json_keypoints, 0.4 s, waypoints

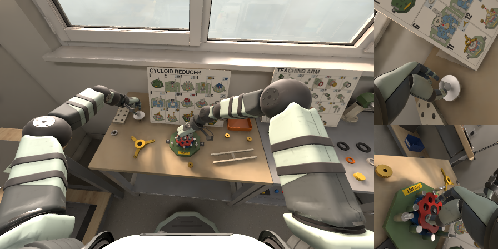R 505 8 45, 9 1 -100, -14 99 -1, 20, tips 12 18 104, 13 61 105, 6 38 53, -8 36 47. L 686 277 63, 0 0 -100, -94 35 0, 16, tips 12 -19 104, 13 -60 105, 5 -36 63, -8 -34 56. Base. Head 0 52. Camera 131 1 643, 62 0 -79, -1 -100 0
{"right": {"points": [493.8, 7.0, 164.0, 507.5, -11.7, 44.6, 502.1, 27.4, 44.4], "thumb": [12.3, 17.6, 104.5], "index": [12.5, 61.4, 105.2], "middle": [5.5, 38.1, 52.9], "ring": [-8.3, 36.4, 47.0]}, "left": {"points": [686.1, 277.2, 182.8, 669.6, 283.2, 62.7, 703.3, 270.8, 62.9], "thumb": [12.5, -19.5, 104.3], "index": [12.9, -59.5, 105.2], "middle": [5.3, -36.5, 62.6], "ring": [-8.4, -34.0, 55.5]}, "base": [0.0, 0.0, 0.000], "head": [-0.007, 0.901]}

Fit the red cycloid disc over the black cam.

{"right": {"points": [493.9, 7.0, 163.8, 507.8, -13.3, 44.4, 501.9, 29.2, 44.2], "thumb": [12.2, 15.8, 104.5], "index": [12.5, 63.5, 105.2], "middle": [5.6, 37.8, 52.9], "ring": [-8.3, 35.1, 47.0]}, "left": {"points": [686.4, 276.8, 168.8, 670.0, 283.0, 48.8, 703.6, 270.6, 48.9], "thumb": [12.6, -19.3, 104.3], "index": [12.3, -59.5, 105.3], "middle": [5.2, -36.4, 62.3], "ring": [-8.4, -34.0, 55.6]}, "base": [0.0, 0.1, 0.000]}
